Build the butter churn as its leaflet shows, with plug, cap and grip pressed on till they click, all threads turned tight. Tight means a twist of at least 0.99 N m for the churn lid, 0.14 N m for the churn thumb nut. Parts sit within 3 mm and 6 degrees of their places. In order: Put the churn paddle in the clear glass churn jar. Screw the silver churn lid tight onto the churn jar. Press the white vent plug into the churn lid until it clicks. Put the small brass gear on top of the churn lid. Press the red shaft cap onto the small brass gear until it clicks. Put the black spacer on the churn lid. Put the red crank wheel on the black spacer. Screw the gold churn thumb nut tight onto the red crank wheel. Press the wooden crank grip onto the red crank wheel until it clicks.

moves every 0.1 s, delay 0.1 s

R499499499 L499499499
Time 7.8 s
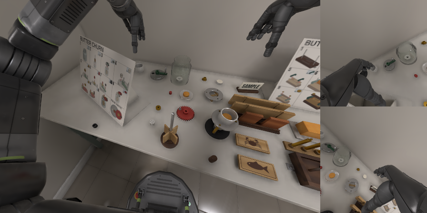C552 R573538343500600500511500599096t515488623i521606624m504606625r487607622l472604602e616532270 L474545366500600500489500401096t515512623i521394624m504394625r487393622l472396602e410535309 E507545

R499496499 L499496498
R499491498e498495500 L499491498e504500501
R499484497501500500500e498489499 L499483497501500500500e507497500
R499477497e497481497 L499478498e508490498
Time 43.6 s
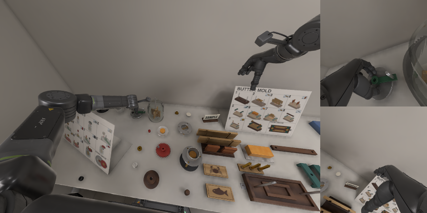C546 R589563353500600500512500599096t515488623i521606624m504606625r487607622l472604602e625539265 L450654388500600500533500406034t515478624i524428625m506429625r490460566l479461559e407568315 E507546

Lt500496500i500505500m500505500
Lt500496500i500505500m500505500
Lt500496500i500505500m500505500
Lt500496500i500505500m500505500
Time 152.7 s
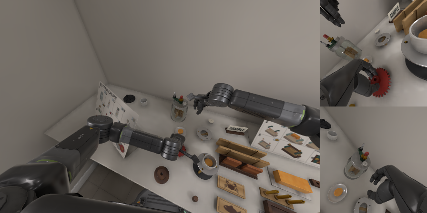C546 R549613354500600500503500600022t515528624i524565625m506566625r490540566l479539559e613561284 L522652317500600500452500412018t515470624i524435625m506438625r490459557l479459552e433596312 E507546

L477445512500494500500t502480494i499511497m500508497r500498499e482471512
L476445513500494500500t502478492i498512496m500509496e482471510
L477445513500495500500t502477492i498513496m500510496e483472508
L477445513500495500500t502478492e483470507
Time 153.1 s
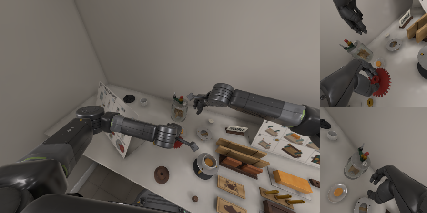C546 R549613354500600500503500600022t515528624i524565625m506566625r490540566l479539559e614561284 L514629322500600500459500409017t515469624i524435625m506438625r490458556l478458551e425583317 E507546

L477445513500494500500e484470506
L476445513500494500500e484468505
L476445513499494501500e485469504
L476444513499494500500e485468502
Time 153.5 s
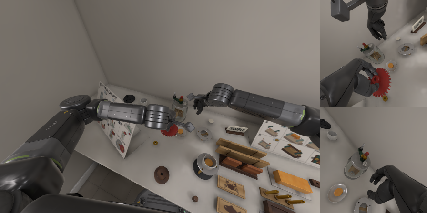C546 R549613354500600500503500600022t515528624i524565625m506566625r490540566l479539559e614561284 L505607327500600500466500406017t515469624i524436625m506438625r490457556l478458551e418570319 E507546

L477445514500494500500e487469500
L478446516500494500500e488468499
L484451524500493500500
L493462533500491500500e501471502
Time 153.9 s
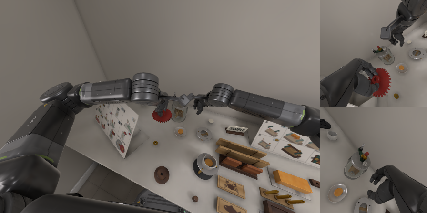C546 R549613354500600500503500600022t515528624i524565625m506566625r490540566l479539559e614561284 L496587334500600500474500403017t515469624i524436625m506438625r490457556l478458551e413559319 E507546

L508486539500491500500e513480505
L521511541500492501500e524494508
L529528539501493501500e530508508
L531534537501494500500e534513508
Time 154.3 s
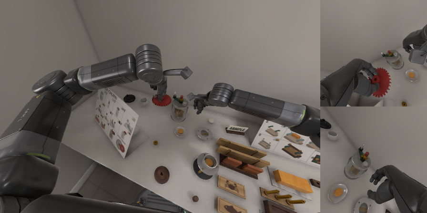C546 R549612354500600500503500600022t515528624i524565625m506566625r490540566l479539559e614560284 L499581347500600499484499401017t514469624i524436625m506438625r490457556l478458551e418553321 E507546

L531535534501494499500
L528537531501495500500
L523526523501496499500
L515518515
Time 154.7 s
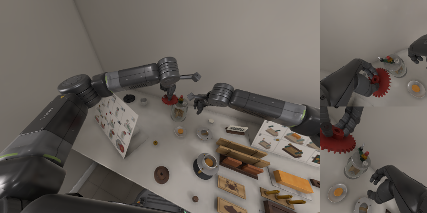C546 R549612354500600500503500600022t515528624i524565625m506566625r490540566l479539559e614560284 L512596363500600499493499400017t514469624i524436625m506438625r490457556l478458551e433559323 E507546

L507509507501499499500
L502503502501499500500
hold
hold
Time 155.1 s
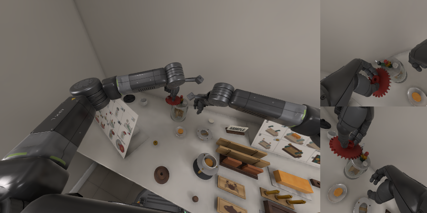C546 R549612354500600500503500600022t515528624i524565625m506566625r490540566l479539559e614560284 L515600366500600499495499400017t514469624i524436625m506438625r490457556l478458551e436561324 E507546

hold
L502499511t504478493
L504499524
L507499538501500500500
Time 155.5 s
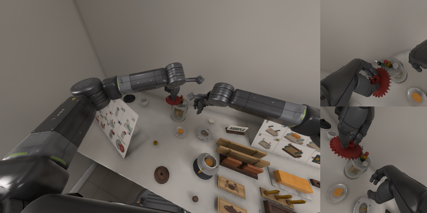C546 R549612354500600500503500600022t515528624i524565625m506566625r490540566l479539559e614560284 L515600369500600500495500400017t515469624i524436625m506438625r490457556l478458551e438561324 E507546

L509499546e525494500
L509499545502500499500
L508499539
L505503524
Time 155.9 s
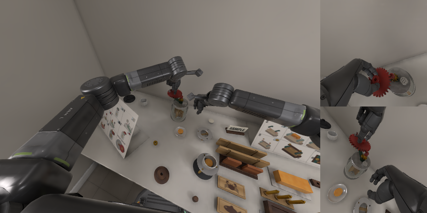C546 R549613354500600500503500600022t515528624i524565625m506566625r490540566l479539559e613561284 L518601384500600500495500400017t516469624i524435625m506438625r490457556l478458551e446560324 E507546

L501505512
L499504503
hold
hold
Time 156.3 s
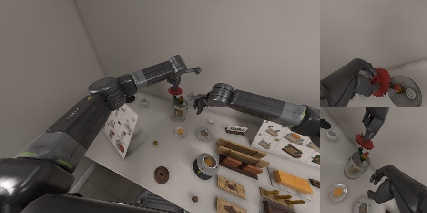C546 R549613354500600500503500600022t515528624i524565625m506566625r490540566l479539559e613561284 L520603391500600501495501400017t516469624i524435625m506438625r490457556l478458551e451560323 E507546

Lt502478492i497514495m500509496
hold
L499500499
L499502499
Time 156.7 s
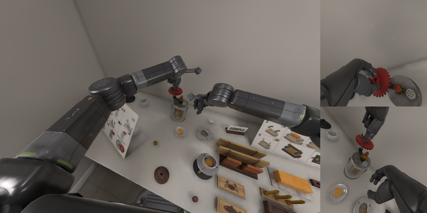C546 R549613354500600500503500600022t515528624i524565625m506566625r490540566l479539559e613561284 L520603391501600501495501400017t516469624i524436625m506438625r490457556l478458551e451560323 E507546

L498504498
L498505498
L498505499
L499504499
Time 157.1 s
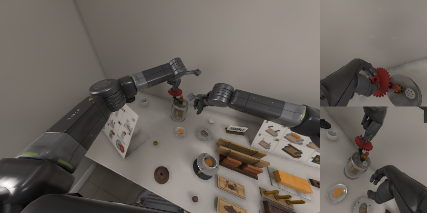C546 R549613354500600500503500600022t515528624i524565625m506566625r490540566l479539559e613561284 L520606391501600501495501400017t516469624i524436625m506438625r490457556l478458551e450562323 E507546

L499504499
L499505499
L499505499
L499505498t501478492
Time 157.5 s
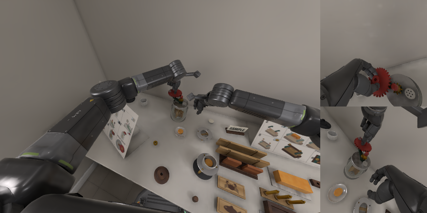C546 R549613354500600500503500600022t515528624i524565625m506566625r490540566l479539559e613561284 L520608391501600501495501400017t516469624i524436625m506438625r490457556l478458551e451563323 E507546

L499504498
L499505499
L499504499
L499505499
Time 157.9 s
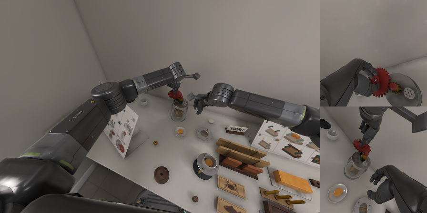C546 R549613354500600500503500600022t515528624i524565625m506566625r490540566l479539559e613561284 L520611391501600501495501400017t514469624i524436625m506438625r490457556l478458551e451565323 E507546

L499504499500499500500
L499505499
L499504499
L498505498
